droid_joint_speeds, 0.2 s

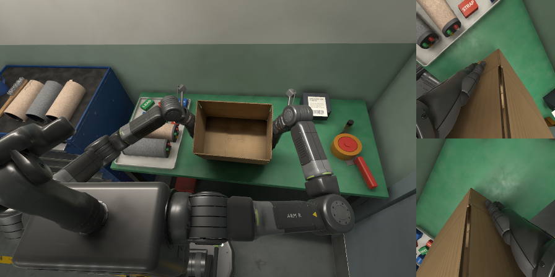R joints 10 65 -3 100 88 -82 106, 417 -369 164, 20 87 -45, 10 -47 -88, 31, tips 57 103 75, 27 144 96, 4 154 102, -18 146 97, -40 123 85. L joints 56 -1 -63 84 53 -81 151, 441 -200 168, -1 -90 -44, -22 -43 88, 30, tips 56 -104 74, 27 -144 96, 5 -154 101, -18 -145 96, -40 -124 85. Torso joints 334. Base. Camera -99 -290 945, 53 12 -84, 4 -99 -12

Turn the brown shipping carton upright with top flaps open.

[0.95, -0.35, -0.73, -0.78, -0.05, -0.75, 0.10, 0.70, 0.000, 0.000, 0.000, 0.000, -0.002, 0.007, 0.001, -0.005, 0.002, 0.000, -0.004, 0.005, 0.000, 0.000, 0.000, 0.38, -0.16, -0.21, -0.97, 1.01, 0.06, -0.28, 0.70, 0.000, 0.000, 0.000, 0.000, 0.000, 0.000, -0.003, 0.003, 0.006, 0.000, 0.000, 0.000, 0.000, 0.000, 0.000, 0.000, 0.000, 0.000, 0.00]
